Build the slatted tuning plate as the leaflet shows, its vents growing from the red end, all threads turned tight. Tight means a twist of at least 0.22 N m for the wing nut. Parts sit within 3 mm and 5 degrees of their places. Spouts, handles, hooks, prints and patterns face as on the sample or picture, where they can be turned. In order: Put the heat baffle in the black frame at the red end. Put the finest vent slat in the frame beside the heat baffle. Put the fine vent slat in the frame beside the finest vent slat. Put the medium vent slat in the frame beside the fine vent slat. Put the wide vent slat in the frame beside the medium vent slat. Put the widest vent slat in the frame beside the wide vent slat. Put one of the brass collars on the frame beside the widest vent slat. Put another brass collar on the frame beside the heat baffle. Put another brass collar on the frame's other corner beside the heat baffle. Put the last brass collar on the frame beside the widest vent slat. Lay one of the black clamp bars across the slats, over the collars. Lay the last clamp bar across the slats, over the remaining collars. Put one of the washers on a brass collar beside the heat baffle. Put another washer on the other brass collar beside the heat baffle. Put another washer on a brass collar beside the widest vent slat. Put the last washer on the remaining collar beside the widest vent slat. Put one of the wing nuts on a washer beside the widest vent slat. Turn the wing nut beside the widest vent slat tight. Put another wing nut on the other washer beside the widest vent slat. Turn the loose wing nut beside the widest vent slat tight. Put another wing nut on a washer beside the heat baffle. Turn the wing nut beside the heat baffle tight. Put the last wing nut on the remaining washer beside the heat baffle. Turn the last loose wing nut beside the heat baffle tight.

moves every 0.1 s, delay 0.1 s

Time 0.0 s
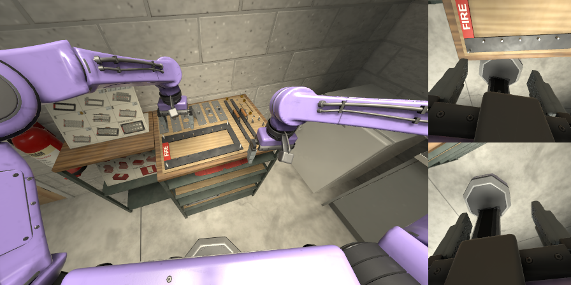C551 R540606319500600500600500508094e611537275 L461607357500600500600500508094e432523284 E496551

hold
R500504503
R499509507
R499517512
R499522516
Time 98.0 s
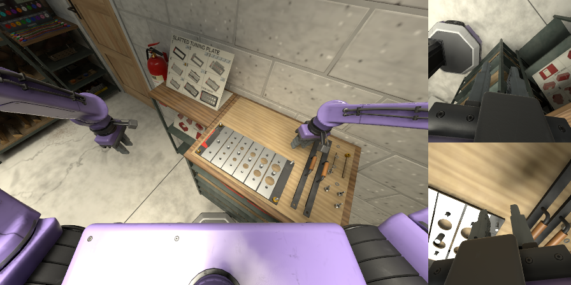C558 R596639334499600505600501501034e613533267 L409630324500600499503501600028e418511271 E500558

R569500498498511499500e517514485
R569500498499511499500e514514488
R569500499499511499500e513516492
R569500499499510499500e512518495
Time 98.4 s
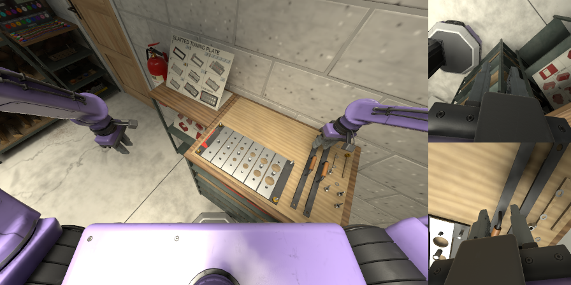C558 R617640333500600503600501490034e618537263 L409630324500600499503501600028e418511271 E500558

R569500499498510499500e511520499
R569500498498510499500e510522502
R564503498498510500500
R557507499499508500500
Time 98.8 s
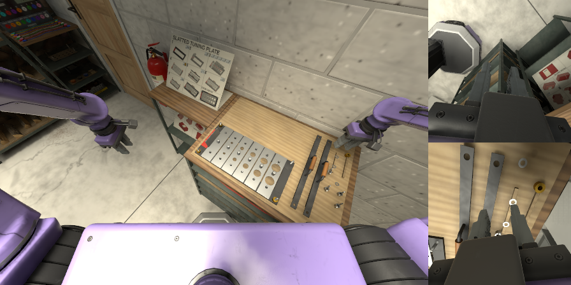C558 R641639333500600501598500478034e622544261 L409630324500600499503501600028e418511271 E500558

R543512499499506500500
R527515500500504499500
R512514500
hold
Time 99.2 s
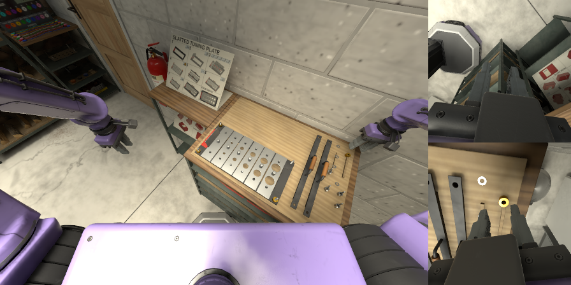C558 R658644333499600500595501469034e624552265 L409630324500600499503501600028e418511271 E500558

hold
hold
hold
hold
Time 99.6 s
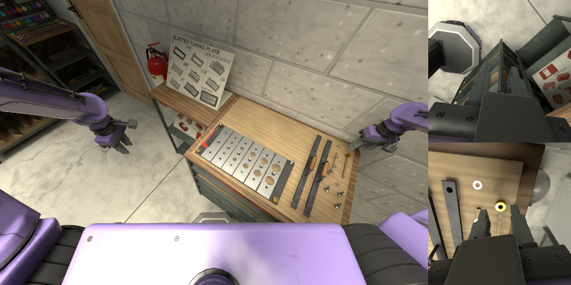C558 R658645333500600500595500469034e624553266 L409630324500600499503501600028e418511271 E500558

R500505500
R499511499
R499518499
R499521499
R500521499
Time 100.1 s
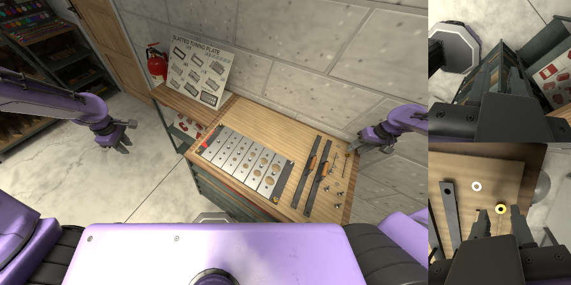C558 R658649333500600500595500469034e624555267 L409630324500600499503501600028e418511271 E500558

R500518499
R500513500
R500510500
hold
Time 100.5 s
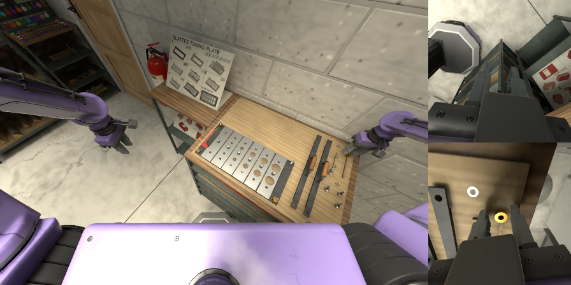C558 R658655332500600500595500469034e624557269 L409630324500600499503501600028e418511271 E500558

hold
hold
R500500499500500500478
hold
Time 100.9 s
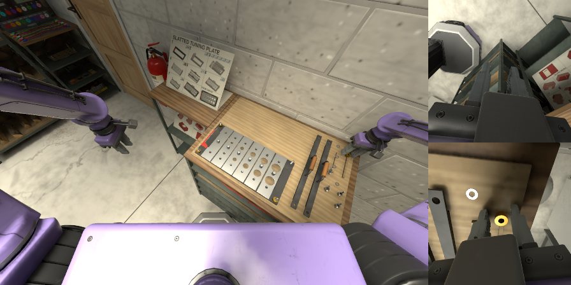C558 R658656332500600500595500469029e624558269 L409630324500600499503501600028e418511271 E500558

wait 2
R500499500
R499492500500500500490e502498495
R498482500
R492470499
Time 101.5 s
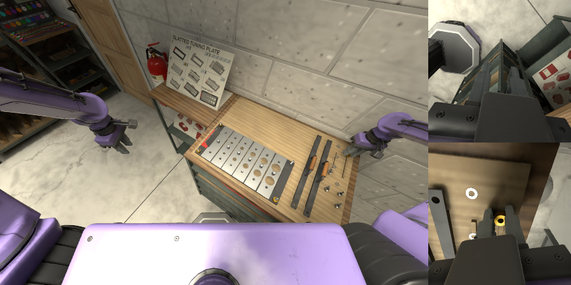C558 R658655332500600500595500469019e624557267 L409630324500600499503501600028e418511271 E500558

R483462498
R466464495500501500500
R451471492499502500500e491464484
R439482490499503500500
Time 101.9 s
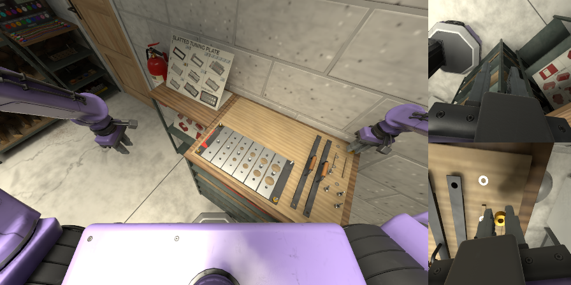C558 R650643331500600501595500469019e623546262 L409630324500600499503501600028e418511271 E500558

R435490489499503501500e479460499
R433495489499503501500e475461504
R433496489499503501500e474465506
R432496490500504501500e475470505
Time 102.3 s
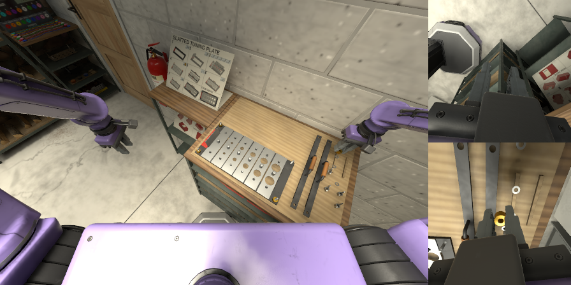C558 R628639328501600500594499465019e615533262 L409630324500600499503501600028e418511271 E500558

R433495489500504501500e475473506
R433496489500503501500e474475508
R435496490500503500500e473478510
R441498491
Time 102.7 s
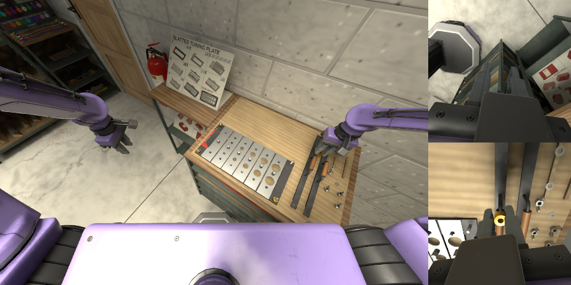C558 R605638324500600500592500461019e606523264 L409630324500600499503501600028e418511272 E500558

R449500492499502501500
R464505494
R478509496500501501500
R490508498
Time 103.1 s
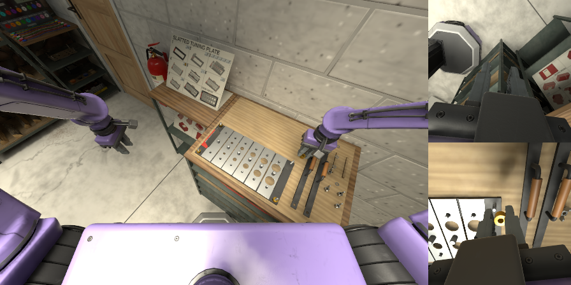C558 R589638321500600499591499459019e599520268 L409630324500600499503501600028e419511271 E500558

hold
hold
hold
R500507501
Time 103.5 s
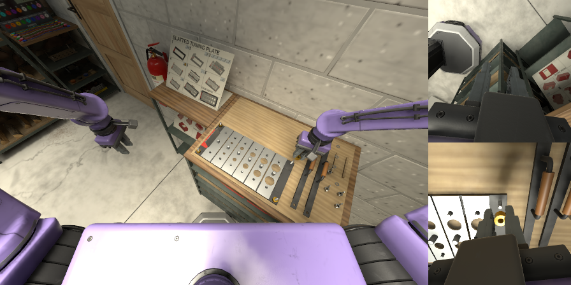C558 R587640321500600500591500459019e598520269 L409630324500600499503501600028e418511271 E500558

R500513501
R500517501
R500515501
R500512500
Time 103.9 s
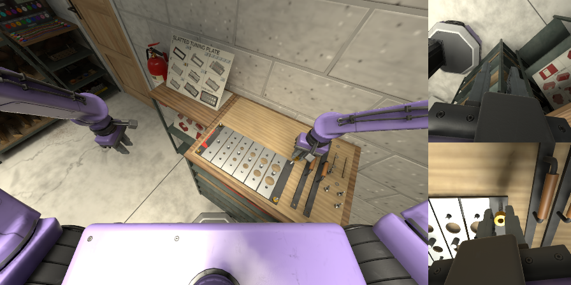C558 R587644321500600500591500459019e598522273 L409630324500600499503501600028e418511271 E500558

R500509499
R500508499
R501509500
R501514500e503509509
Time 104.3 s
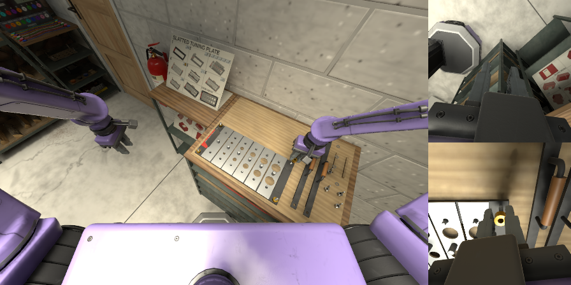C558 R587647321500600500591500459019e597523275 L409630324500600499503501600028e418511271 E500558

R500517501
R500517500
R500513500
R500507500
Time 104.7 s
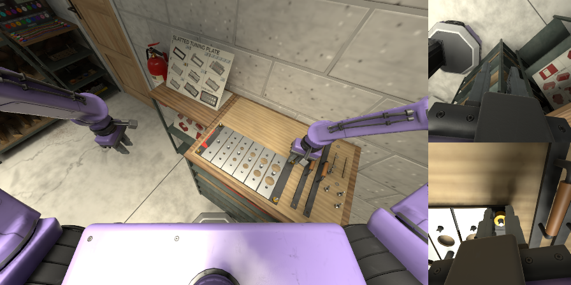C558 R587653321500600500591500459019e598527280 L409630324500600499503501600028e418511271 E500558

hold
hold
hold
R499500500500500500510
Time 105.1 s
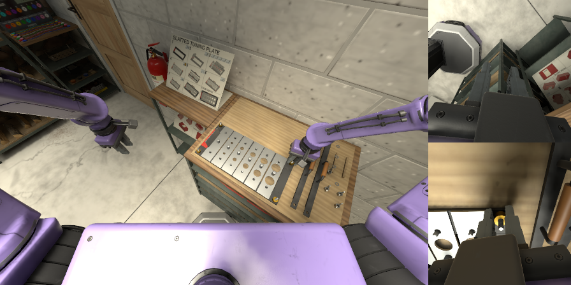C558 R587654321500600500591500459019e597527281 L409630324500600499503501600028e418511271 E500558

R499500500500500500509
hold
hold
R500496500
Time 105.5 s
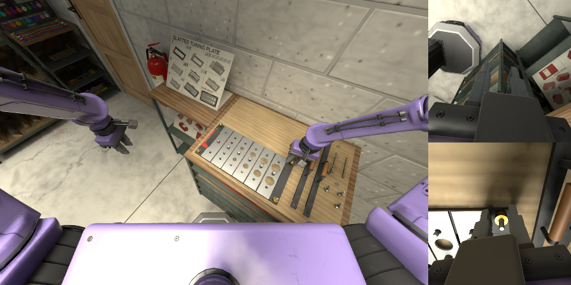C558 R587654321500600500591500459028e597527281 L409630324500600499503501600028e418511271 E500558

R501490500
R502480499500501500504
R503470498
R512465494500502500500
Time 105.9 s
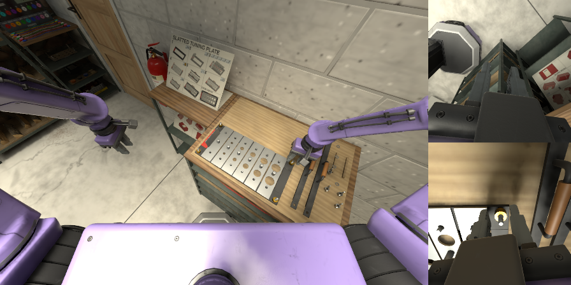C558 R587649321500600500591500458032e598524276 L409630324500600499503501600028e418511271 E500558

R527467487500505500500
R541475480500508501500
R550485476499509501500e511493465
R550493476499509500500e502493477
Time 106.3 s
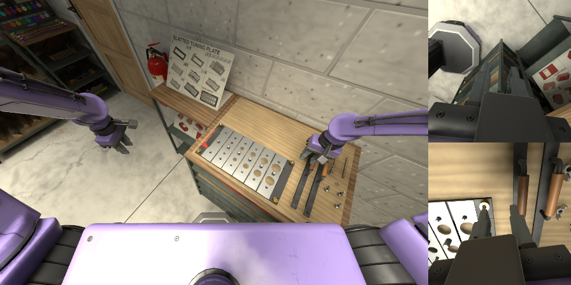C558 R599639316499600500587501451032e603519262 L409630324500600499503501600028e418511272 E500558

R545496479499508499500e494492489
R535497484500507499500e492493496
R525497489500505500500e494495499
R515499493
